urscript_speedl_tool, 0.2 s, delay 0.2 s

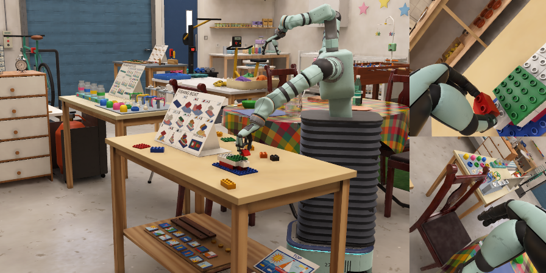R 387 129 2943, 0 100 0, -80 0 59, 81, tips 13 -10 103, 18 89 104, 3 90 105. L 160 475 1940, 0 100 0, 83 0 56, 16, tips 13 -19 104, 12 -57 105, 5 -38 53. Base. Camera 563, 0 21 98, 100 0 0

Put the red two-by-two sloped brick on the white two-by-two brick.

speedl(in_tool([-0.002, 0.001, 0.001, 0.00, 0.00, 0.00]), a=5) # right
rq_move(0) # right
set_thumb([0.000, 0.000, 0.000]) # right
set_index([0.000, 0.000, 0.000]) # right
set_middle([0.000, 0.000, 0.000]) # right
speedl(in_tool([0.000, 0.000, 0.000, 0.00, 0.00, 0.00]), a=5) # left
rq_move(254) # left
set_thumb([0.000, 0.000, 0.000]) # left
set_index([0.000, 0.000, 0.000]) # left
set_middle([0.000, 0.000, 0.000]) # left
set_base([0.000, 0.000, 0.00])
